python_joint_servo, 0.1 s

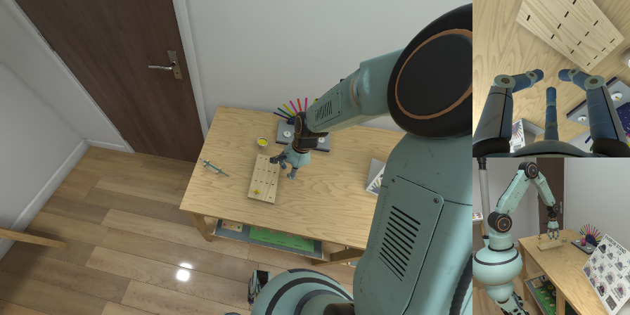R joints -13 28 117 -3 30 13, 424 98 129, 1 0 -100, 100 3 1, 28, tips 0 -22 146, 18 11 147, -19 11 147. Torso joints 317. Base. Head 12 57. Camera 37 225 756, 53 11 -84, 21 -98 0
arm.servo_j([-0.228, 0.496, 2.041, -0.046, 0.522, 0.233])
arm.gripper.move(0.028)
arm.move_thumb(0.000, -0.022, 0.146)
arm.move_index(0.018, 0.011, 0.147)
arm.move_middle(-0.019, 0.011, 0.147)
torso.move(0.317)
base.move(0.000, 0.000, 0.000)
head.move(0.211, 0.995)

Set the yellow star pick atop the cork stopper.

arm.servo_j([-0.357, 0.496, 2.100, -0.076, 0.467, 0.429])
arm.move_index(0.019, 0.011, 0.147)
head.move(0.209, 0.993)
